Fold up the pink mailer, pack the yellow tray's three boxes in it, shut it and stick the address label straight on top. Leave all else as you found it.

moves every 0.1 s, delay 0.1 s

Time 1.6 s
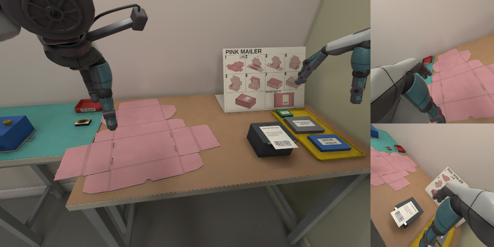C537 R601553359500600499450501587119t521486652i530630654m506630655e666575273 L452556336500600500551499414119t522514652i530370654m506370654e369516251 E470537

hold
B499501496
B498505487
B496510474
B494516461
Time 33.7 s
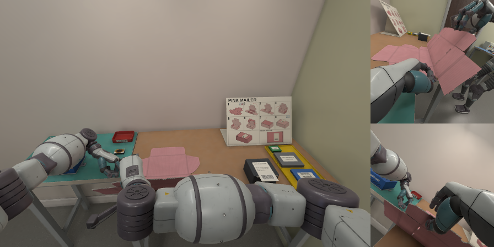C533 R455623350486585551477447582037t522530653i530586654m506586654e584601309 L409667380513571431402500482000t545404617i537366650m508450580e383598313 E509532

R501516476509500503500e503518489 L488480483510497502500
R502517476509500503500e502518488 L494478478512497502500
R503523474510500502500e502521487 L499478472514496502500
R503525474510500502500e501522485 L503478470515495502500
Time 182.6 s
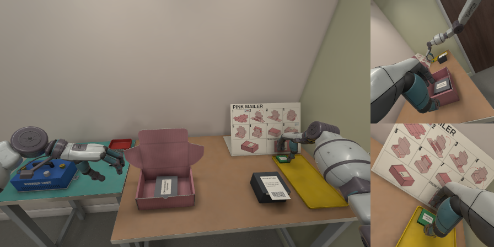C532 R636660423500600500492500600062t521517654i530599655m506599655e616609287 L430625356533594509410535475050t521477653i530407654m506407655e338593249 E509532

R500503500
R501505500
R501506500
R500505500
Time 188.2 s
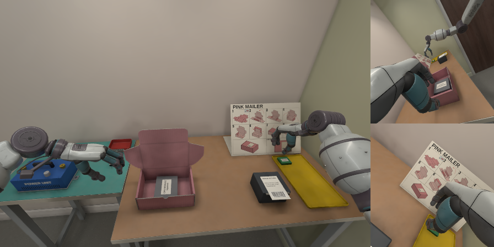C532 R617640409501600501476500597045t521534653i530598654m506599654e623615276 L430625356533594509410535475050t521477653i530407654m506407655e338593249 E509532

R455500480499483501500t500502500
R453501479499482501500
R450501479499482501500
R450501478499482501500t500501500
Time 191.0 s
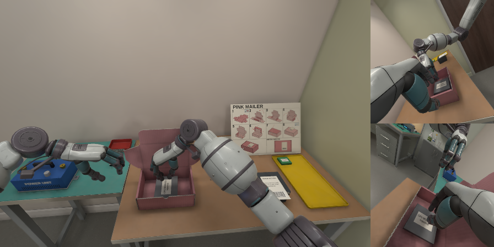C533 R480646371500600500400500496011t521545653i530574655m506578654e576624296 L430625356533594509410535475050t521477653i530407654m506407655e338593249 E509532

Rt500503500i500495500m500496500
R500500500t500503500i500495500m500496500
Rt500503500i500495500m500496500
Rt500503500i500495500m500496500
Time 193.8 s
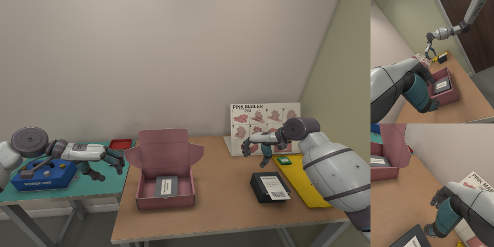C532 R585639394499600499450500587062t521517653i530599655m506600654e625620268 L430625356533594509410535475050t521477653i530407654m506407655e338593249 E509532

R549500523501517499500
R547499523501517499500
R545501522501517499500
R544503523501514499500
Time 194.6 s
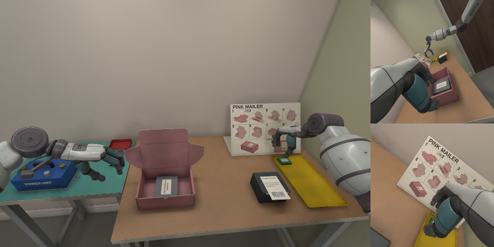C532 R625645413499600499486501599062t521517653i530599655m506600654e624612277 L430625356533594509410534475050t521477653i530407654m506407655e338593249 E509532

R526523516501505499500
R520522512
R516520510
R511521508
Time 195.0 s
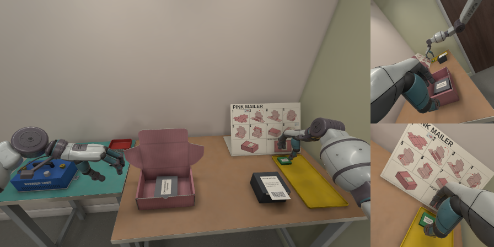C533 R634654418499600499491501600062t521517653i530599655m506600654e622610281 L430625356533594509410534475050t521477653i530407654m506407655e338593249 E509532

R506521506
R503513503
hold
hold
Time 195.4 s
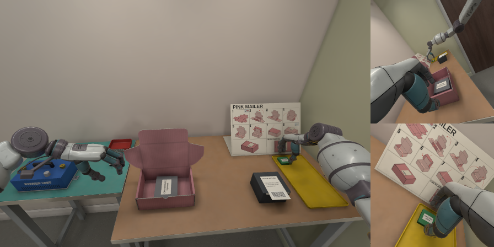C533 R637661420500600500491500600062t521517653i530599655m506600654e619609284 L430625356533594509410534475050t521477653i530407654m506407655e338593249 E509532

hold
Rm500499500
R500502500
R500505499
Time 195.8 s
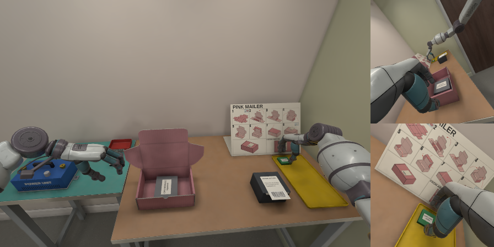C532 R637661420500600500491500600062t521517653i530599655m506599654e619609284 L430625356533594509410535475050t521477653i530407654m506407655e338593249 E509532

R500506498
R500505498
R500505499
R500506499
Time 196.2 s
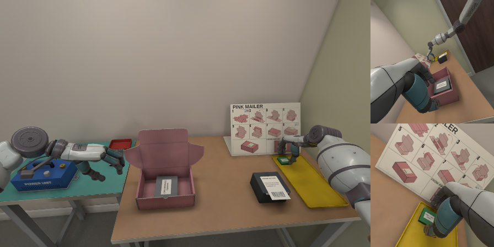C532 R637663419500600500491500600062t521517653i530599655m506599654e619610283 L430625356533594509410535475050t521477653i530407654m506407655e338593249 E509532

R500506499
R500506499
R500506500
R500505500
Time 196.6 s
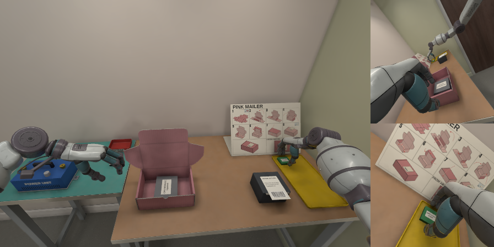C532 R637666419500600500491500600062t521517653i530599655m506599654e619611283 L430625356533594509410535475050t521477653i530407654m506407655e338593249 E509532

R500503499
R500503497
R501502495
R501503494i500499500
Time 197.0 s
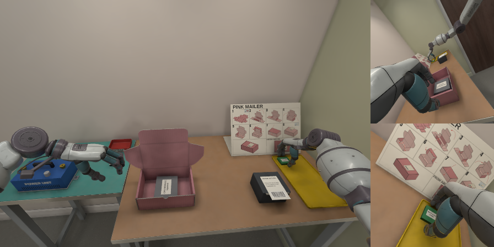C532 R637667419500600500491500600063t521517653i530600655m506599654e619612282 L430625356533594509410535475050t521477653i530407654m506407655e338593249 E509532

R501503494i500498500
R501501495i500499500
R501501494
R500502494
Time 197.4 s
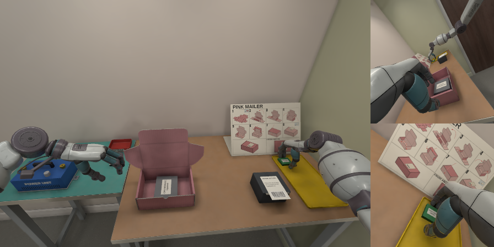C533 R637668416500600500491500600062t521517653i530599655m506599654e620613280 L430625356533594509410535475050t521477653i530407654m506407655e338593249 E509532

R500502495
R500502496m500500501
R500503497
R500504499
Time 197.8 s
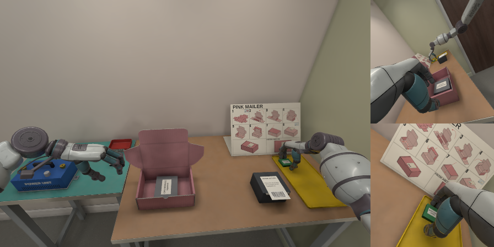C532 R637668414500600500491500600062t521517653i530599655m506599655e621615277 L430625356533594509410535475050t521477653i530407654m506407655e338593249 E509532

R500504501
R500502502
Rt500501500
Rm500501499
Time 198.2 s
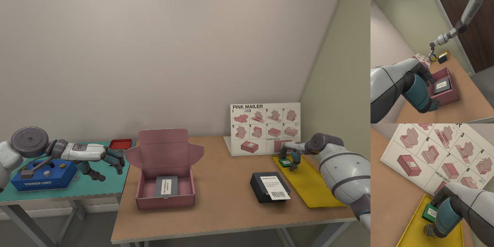C532 R638669414500600500491500600062t521516653i530599655m506598655e621615278 L430625356533594509410535475050t521477653i530407654m506407655e338593249 E509532

hold
Rm500499500
Rt500505500i500496500m500495500
R500500500t500508500i500492500m500492500
Rt500511500i500495500m500495500
R500500500t500504500i500495500m500495500
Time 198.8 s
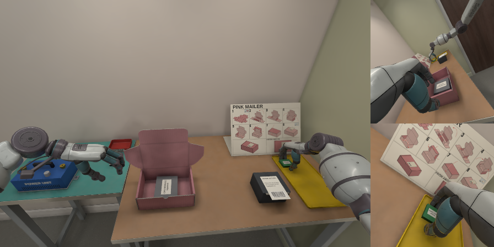C532 R638669414500600500491500600055t521520653i530595655m506594654e621615278 L430625356533594509410535475050t521477653i530407654m506407655e338593249 E509532

Rt500503500i500496500m500496500
Rt500499500i500499500m500501500
R500500500t500504500i500498500m500501500
Rt501509498i500496499m500498499
Rt501512498i500494499
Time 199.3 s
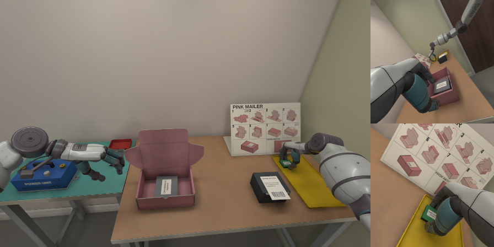C532 R638669414500600500491500600045t521526653i530591655m506591654e621615277 L430625356533594509410535475050t521477653i530407654m506407655e338593249 E509532

Rt501510498m500497499
Rt501510498i500492498m500495499
hold
Ri500492499
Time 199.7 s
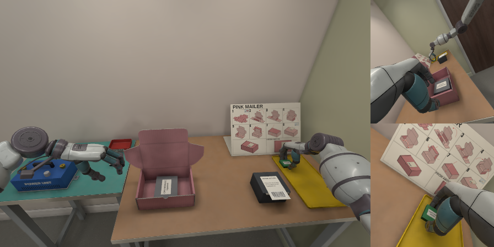C532 R638669414500600500491500600044t522526653i530590654m506590654e621615277 L430625356533594509410535475050t521477653i530407654m506407655e338593249 E509532

R500497500
R500493500
R499488500
R499484499
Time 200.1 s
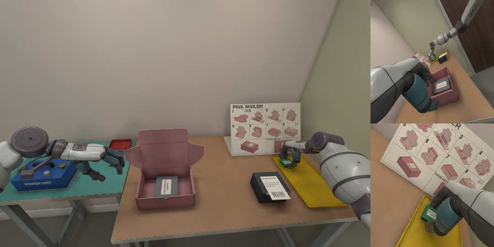C533 R637667414500600500491500600044t522526653i530590655m506590654e621615277 L430625356533594509410535475050t521477653i530407654m506407655e338593249 E509532

R496477498
R492469497
R487466495500498500500
R483465493500496500500
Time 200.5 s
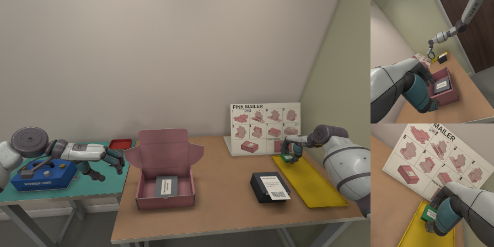C533 R635656413500600500490500600044t522526653i530590655m506590654e624613276 L430625356533594509410535475050t521477653i530407654m506407655e338593249 E509532

R476466490499495500500e509496494
R467467487499493501500e509497494
R460477485499489501500
R458489484500486501500
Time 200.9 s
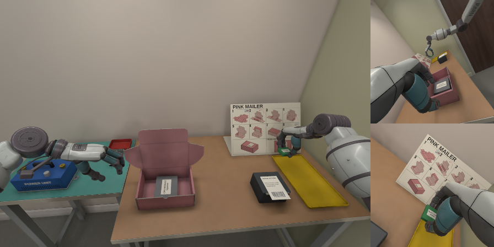C532 R623641408500600500481500598044t522526653i530590655m506590654e627612273 L430625356533594509410535475050t521477653i530407654m506407655e338593249 E509532

R457498482500484501500
R455500481499483501500
R453501481499482501500
R451501480499482500500
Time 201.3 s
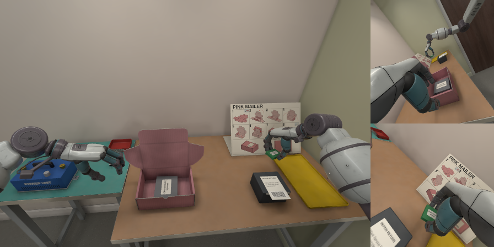C532 R604639400500600501458500591044t522526653i530590655m506590654e628615270 L430625356533594509410535475050t521477653i530407654m506407655e337593249 E509532

R450501479499482500500
R450501479499483501500
R450501479499483501500
R449501480499483501500
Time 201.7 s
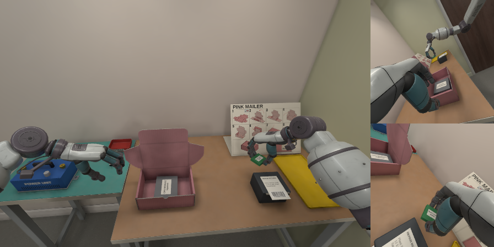C532 R582639391501600500436500577044t522526653i530590655m506590654e625619268 L430625356533594509410535475050t521477653i530407654m506407655e338593249 E509532

R449501480499483501500
R449501480499483501500
R449501481499483501500
R449501481499483501500
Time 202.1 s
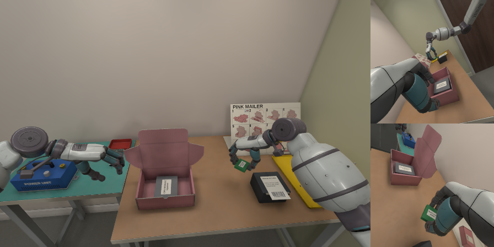C532 R560639382501600500419500558044t522526653i530590655m506590654e621622270 L430625356533594509410535475050t521477653i530407654m506407655e338593249 E509532

R449501482500483501500
R449501483500482501500
R449501486499484501500
R449501489499486500500
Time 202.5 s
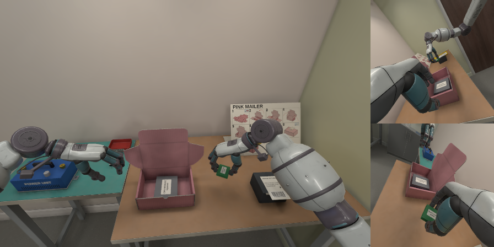C532 R538640374500600501406500535044t522526653i530590655m506590654e614625274 L430625356533594509410534475050t521477653i530407654m506407655e337593249 E509532

R448501493499487500500
R447502497500488501500
R447502499500488501500
R447503500500487500500
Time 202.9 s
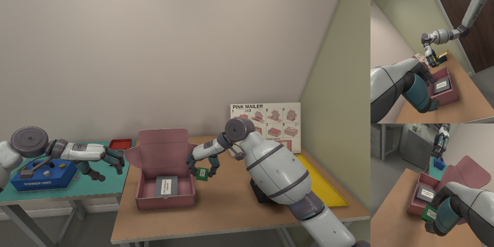C532 R515641371500600500401500516044t522526653i530590655m506590654e602626283 L430625356533594509409534475050t521477653i530407654m506407655e338593249 E509532

R450503501500488500500
R453503501500489500500
R459504500500492500500
R464505499
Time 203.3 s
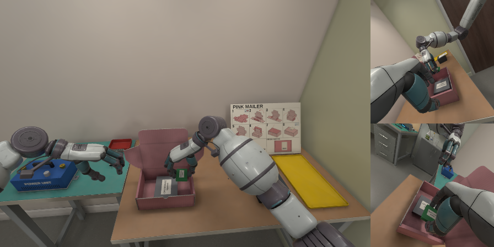C533 R492642371501600500400501497044t522526653i530590655m506590654e584624294 L430625356533594509409534475050t521477653i530407654m506407655e338593249 E509532

R468507498500499501500
R471509498
R481506499
R492502499
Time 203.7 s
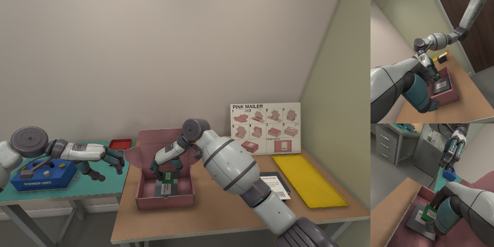C532 R480645371500600499400500496044t522526653i530590655m506590654e577624296 L430625356533594509410534475050t521477653i530407654m506407655e338593249 E509532

hold
hold
Rt500511499
hold
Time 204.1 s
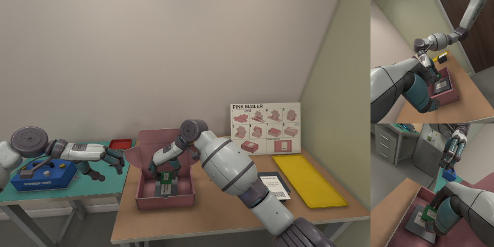C532 R479645371500600500400500496044t521526653i530590655m506590654e575625296 L430625356533594509410535475050t521477653i530407654m506407655e337593249 E509532

R500503501
R499511501
R499518501
R499519501
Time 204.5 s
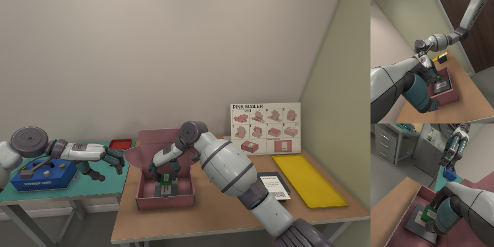C532 R479649371500600500400500496044t521526653i530590655m506590654e575626295 L430625356533594509410535475050t521477653i530407654m506407655e338593249 E509532

R499516501
R499513500
R499510500
R500507500
